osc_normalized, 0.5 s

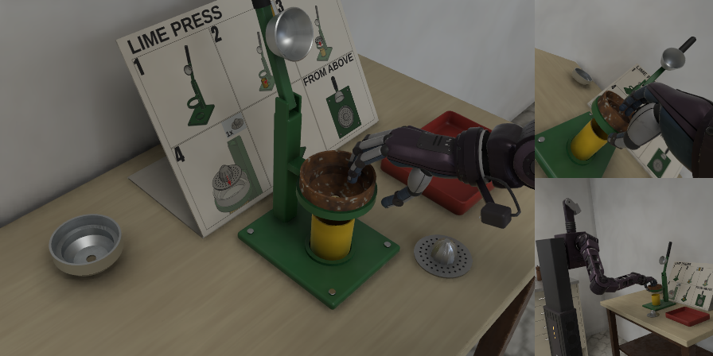R 408 -310 147, 49 9 -87, 85 16 50, 39, tips 13 13 105, 18 65 105, 4 65 106, -11 66 102, -24 67 91. Base. Camera 191 207 630, 45 -61 -65, -80 -59 0

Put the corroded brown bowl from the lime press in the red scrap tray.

[0.000, 0.000, 0.000, 0.000, 0.000, 0.000, 0.40, 0.000, 0.051, 0.000, 0.000, -0.046, 0.001, 0.000, -0.056, 0.001, 0.000, -0.046, 0.001, -0.001, -0.057, 0.000, 0.000, 0.000, 0.000]
